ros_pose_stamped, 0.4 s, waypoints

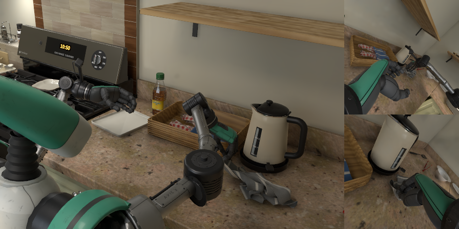R 695 -186 1002, 6 -1 -100, 52 -85 4, 0, tips 17 50 120, 25 54 125, 4 51 124, -12 48 122, -28 50 110. L 550 125 1146, -25 -93 -27, -97 25 1, 49, tips 15 -15 124, 21 -79 125, 4 -79 126, -13 -79 121, -27 -81 110. Base. Camera -314 -604 1638, 77 48 -42, 55 -84 4
right_pose: {position: {x: 0.6950, y: -0.1863, z: 1.0020}, orientation: {x: 0.963, y: 0.269, z: 0.027, w: 0.014}}
right_gripper: {position: 0.0000}
right_thumb: {thumb_x: 0.0166, thumb_y: 0.0503, thumb_z: 0.1204}
right_index: {index_x: 0.0247, index_y: 0.0537, index_z: 0.1255}
right_middle: {middle_x: 0.0045, middle_y: 0.0514, middle_z: 0.1244}
right_ring: {ring_x: -0.0123, ring_y: 0.0476, ring_z: 0.1216}
right_little: {little_x: -0.0279, little_y: 0.0499, little_z: 0.1097}
left_pose: {position: {x: 0.5504, y: 0.1253, z: 1.1458}, orientation: {x: 0.487, y: -0.629, z: 0.369, w: 0.481}}
left_gripper: {position: 0.0490}
left_thumb: {thumb_x: 0.0148, thumb_y: -0.0148, thumb_z: 0.1244}
left_index: {index_x: 0.0211, index_y: -0.0788, index_z: 0.1255}
left_middle: {middle_x: 0.0036, middle_y: -0.0789, middle_z: 0.1257}
left_ring: {ring_x: -0.0129, ring_y: -0.0793, ring_z: 0.1213}
left_little: {little_x: -0.0271, little_y: -0.0811, little_z: 0.1097}
base: {forward: 0.0000, left: 0.0000, turn_left: 0.000}

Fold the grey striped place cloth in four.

right_pose: {position: {x: 0.6934, y: -0.1856, z: 1.0070}, orientation: {x: 0.962, y: 0.271, z: 0.026, w: 0.013}}
right_thumb: {thumb_x: 0.0190, thumb_y: 0.0679, thumb_z: 0.1111}
right_index: {index_x: 0.0195, index_y: 0.0378, index_z: 0.1182}
right_middle: {middle_x: 0.0044, middle_y: 0.0459, middle_z: 0.1213}
right_ring: {ring_x: -0.0123, ring_y: 0.0475, ring_z: 0.1216}
right_little: {little_x: -0.0279, little_y: 0.0498, little_z: 0.1097}
left_pose: {position: {x: 0.5504, y: 0.1252, z: 1.1457}, orientation: {x: 0.487, y: -0.629, z: 0.369, w: 0.481}}
left_gripper: {position: 0.0494}
left_thumb: {thumb_x: 0.0149, thumb_y: -0.0154, thumb_z: 0.1243}
left_index: {index_x: 0.0209, index_y: -0.0788, index_z: 0.1255}
left_middle: {middle_x: 0.0037, middle_y: -0.0786, middle_z: 0.1256}
left_ring: {ring_x: -0.0129, ring_y: -0.0795, ring_z: 0.1214}
left_little: {little_x: -0.0271, little_y: -0.0805, little_z: 0.1097}
base: {forward: -0.0001, left: 0.0000, turn_left: 0.000}
